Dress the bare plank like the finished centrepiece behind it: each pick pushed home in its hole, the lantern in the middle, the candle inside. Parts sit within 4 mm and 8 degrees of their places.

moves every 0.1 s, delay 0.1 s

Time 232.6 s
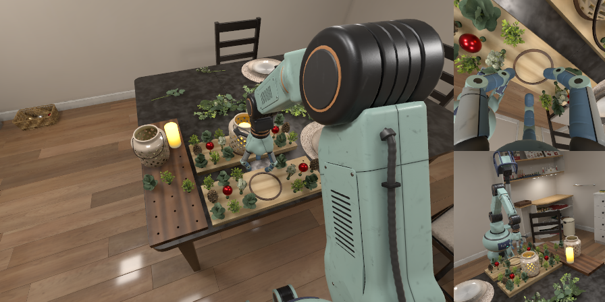C548 R523647367506600495591496541055t500464647i531518647m469518646e536529305 E482548

R447500492
R447500492
R446500492501500500500
R447500493
R447500493
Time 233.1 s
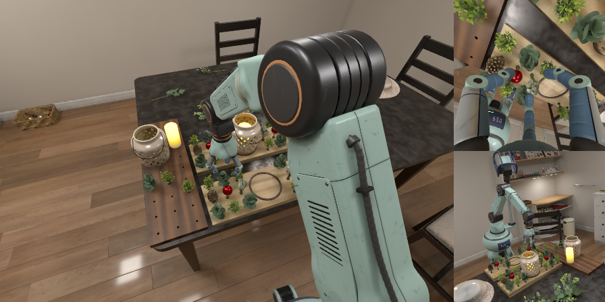C548 R493647362507600496591496541055t500464647i531518647m469518646e524532304 E482548

R448502492
R449503492
R454504493
R462506494
R474507496
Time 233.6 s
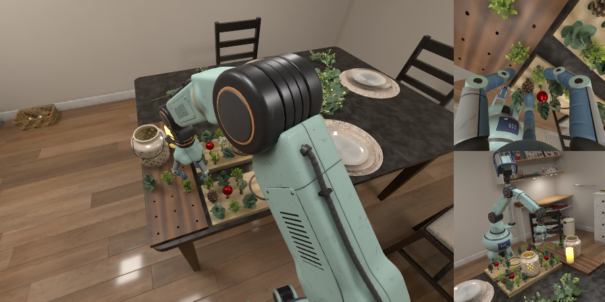C548 R468649357506600496591496541055t500464647i531518647m469518646e511539305 E482548

R483508498
R492507499
R497504500
R499502500
hold
